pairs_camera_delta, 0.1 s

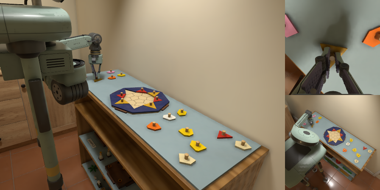R -309 -126 1274, -5 91 41, 100 2 8, 11. Base. Camera 457, 5 -91 -41

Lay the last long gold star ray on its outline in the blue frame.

position x=+1 y=-12 z=-6 rotation rx=+0.0 ry=+0.5 rz=+0.2 grip=-11 | base forward=+0 left=+0 turn_left=+0.0
